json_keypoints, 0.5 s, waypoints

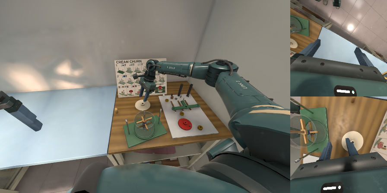R 538 -217 996, -6 32 -94, 99 11 -2, 45. L 338 214 1201, 0 0 -100, 0 100 0, 110. Base. Camera 106 -35 1410, 69 -31 -66, -42 -91 0
{"right": {"points": [544.6, -256.1, 1109.0, 505.7, -220.9, 996.4, 569.8, -213.6, 995.0]}, "left": {"points": [337.9, 213.9, 1321.0, 338.0, 278.8, 1200.9, 338.1, 148.8, 1201.0]}, "base": [0.0, 0.0, 0.000]}

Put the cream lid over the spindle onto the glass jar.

{"right": {"points": [605.5, -284.4, 1038.9, 566.3, -246.4, 927.3, 629.8, -234.9, 927.5]}, "left": {"points": [338.0, 214.1, 1320.7, 337.9, 279.0, 1200.7, 338.1, 149.0, 1200.8]}, "base": [-0.1, -0.1, 0.000]}
